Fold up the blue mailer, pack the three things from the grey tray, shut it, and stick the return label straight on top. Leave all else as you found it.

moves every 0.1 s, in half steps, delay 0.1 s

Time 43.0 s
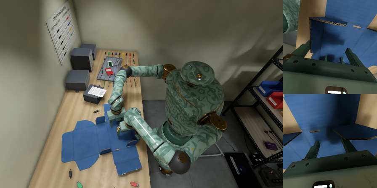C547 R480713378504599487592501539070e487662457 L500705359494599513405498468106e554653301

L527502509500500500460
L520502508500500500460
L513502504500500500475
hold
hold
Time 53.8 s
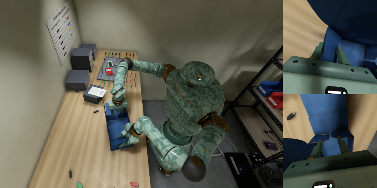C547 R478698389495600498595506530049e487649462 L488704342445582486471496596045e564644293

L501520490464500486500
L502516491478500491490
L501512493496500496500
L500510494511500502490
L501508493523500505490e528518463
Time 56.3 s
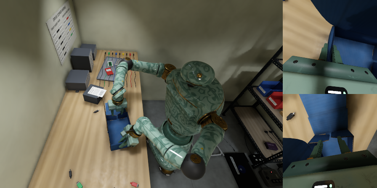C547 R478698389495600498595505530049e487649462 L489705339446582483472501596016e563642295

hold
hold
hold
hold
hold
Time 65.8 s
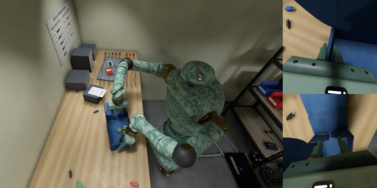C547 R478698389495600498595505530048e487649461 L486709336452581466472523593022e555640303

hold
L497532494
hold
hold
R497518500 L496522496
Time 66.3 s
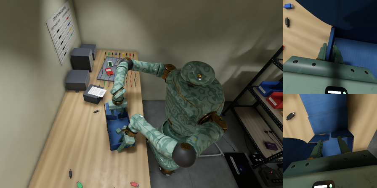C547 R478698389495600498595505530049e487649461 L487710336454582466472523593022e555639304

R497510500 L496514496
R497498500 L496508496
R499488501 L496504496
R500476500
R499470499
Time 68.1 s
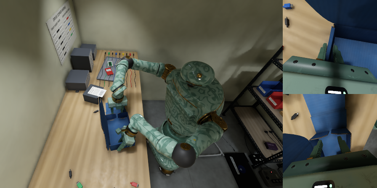C547 R478692389495600498595505530050e488646461 L486710336455582466473523593022e555640304

hold
hold
L496518496496500507509
L496506496
R499500499 L496496496
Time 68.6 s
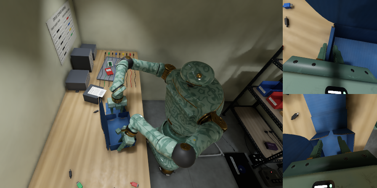C547 R478693389495600498595505530050e488646461 L487710336455583466473523593022e555639304

L496488496
L497488497
L499494499496500504500
hold
hold
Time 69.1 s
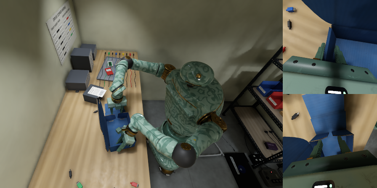C547 R477693389495600498595505530050e488646461 L486709336453581465472524593032e555638304

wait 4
L501500501
hold
hold
L501500501500500500497
hold
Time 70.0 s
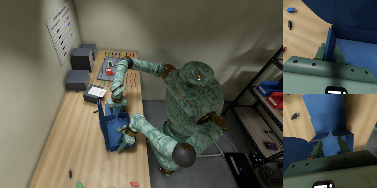C547 R477693389495600498595505530050e488646461 L486709336452580465472524593032e555638304

L501500501500500500497
hold
L501500499500500500497
hold
L501500501497500500497
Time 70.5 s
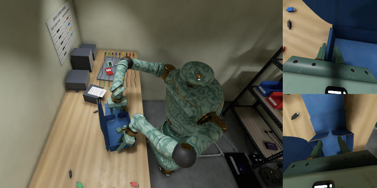C547 R477693389495600498595505530050e488646461 L486709336452581465472524593025e556638304

L501500501
L500500500500500500497
hold
hold
hold
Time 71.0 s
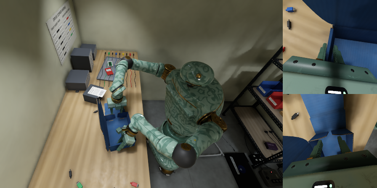C547 R477693389495600498595505530050e488646461 L486709336452581466472523593023e555638304

hold
L501506501
L501514501497498500497
L501520501
L501528501499500499500
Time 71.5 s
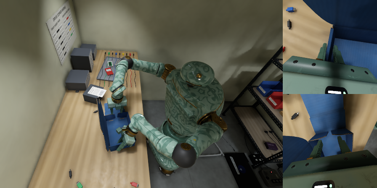C547 R478693389495600498595505530050e488646461 L486709336452580465472524593022e555639304

L501532501
L500536500
hold
L499532501496502504507
L497532500496502507500
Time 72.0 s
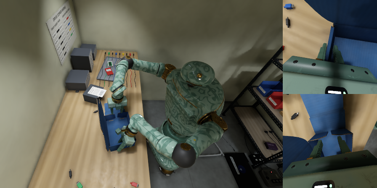C547 R478693389495600498595505530050e488646461 L486710336455583466472523593023e555640304

hold
hold
hold
hold
hold
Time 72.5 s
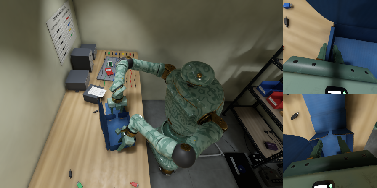C547 R478693389495600498595505530050e488646461 L486711336455583467473523594022e555640304

R498510509502504491522
R499520516505508486500 L497530497
R498522511504506490500
R497518503501502496496
R497514500
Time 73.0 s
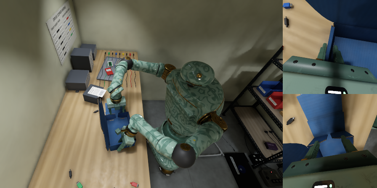C547 R478696391502600500596498526071e487648462 L486711336456583467473523594023e555640304

R497514500500500500492 L497530497
R497516500501500501500
R499516499501500501495
hold
R497516500500500500500 L497528497495502509507
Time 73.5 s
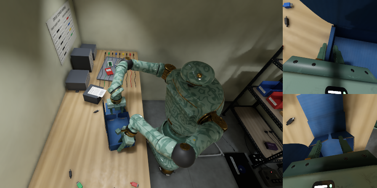C547 R478697391501600500597500526057e487649462 L486711336455583466472523593023e555640304

hold
R497516500501500501500
L497528497
hold
hold
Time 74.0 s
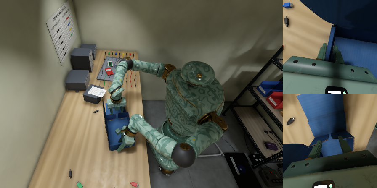C547 R478697391500600500597500526056e487649462 L486711336456583466472523593023e555640304

hold
hold
hold
hold
hold
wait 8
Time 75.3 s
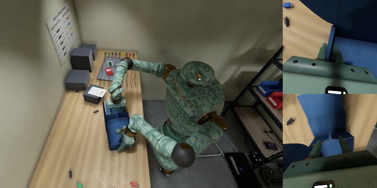C547 R478697391500600500597500526056e487649462 L486711336456583466473524593023e555640304

hold
hold
hold
hold
hold
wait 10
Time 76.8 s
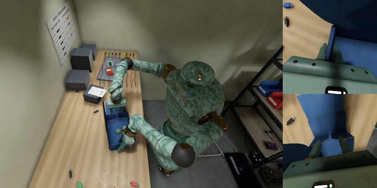C547 R478697391500600500597500526056e487649462 L486711336455583466473524593023e555640304

hold
hold
hold
hold
hold
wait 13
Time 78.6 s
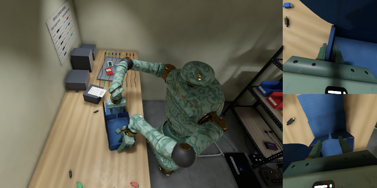C547 R478697391500600500597500526055e487649462 L486711336455583466472524593023e555640304

hold
L497524497498502509510
L499508499499504510507
R499512499 L504486498503504508500
R499496499 L517480505517500496500
R497478500 L530482511530496482500
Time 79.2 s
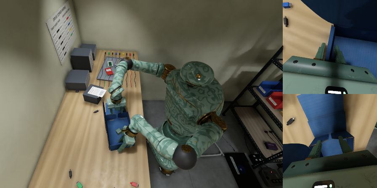C547 R478697391500600500597500526056e487649462 L488709336455584470474520595030e556640302

R499462499 L536488517537496471500
R500460500 L538488518535496470477
R503476500 L523494513523498481500
L509502505
hold
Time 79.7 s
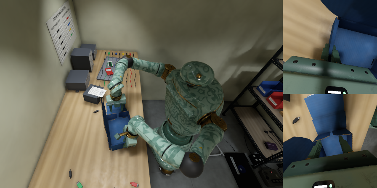C547 R478689391500600500596500526057e488644462 L495706340474596493473500596010e561641296

L503504497499500499497
L509504476
R499502501497492500477 L516504450
R499504504490454505500 L518502438501500499500
R498508511482412511460 L520502437
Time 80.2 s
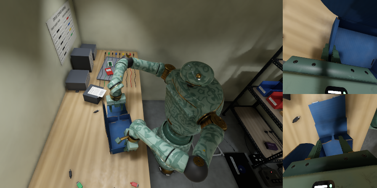C547 R477690391499600498594501533057e488644462 L497706333474596493473500596009e565642293

R496508513478392512460 L518502438
R496512513478390512460 L518502438
R492530512479396514500 L518502438
R489552512481402515464 L518502438e536498481
R486576512482408516500 L518502438
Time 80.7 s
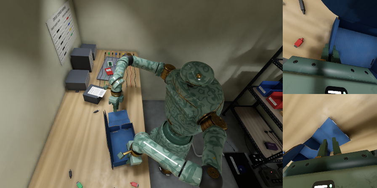C547 R475695395498597477524522595017e489649476 L502706316474596493474499596009e577643284

R484588512484420518500 L517502443
R492570506489452512500 L511502464
R497542500
R500524497500498500500
R501518499
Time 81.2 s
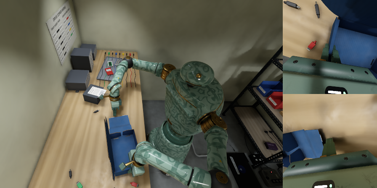C547 R473712396501595469475531592000e490660484 L505707306474596493473500596009e584643281

R501510499
hold
hold
R511506497500500500500
R519506491496500499500
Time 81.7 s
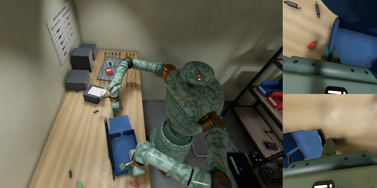C547 R473713396501595468475531592000e490661483 L505707306474596493473500596009e584643281

R522506482481500494500
R516502477463500488500
R513494477442500480500
R508482480431500478500
R503466481444502484500
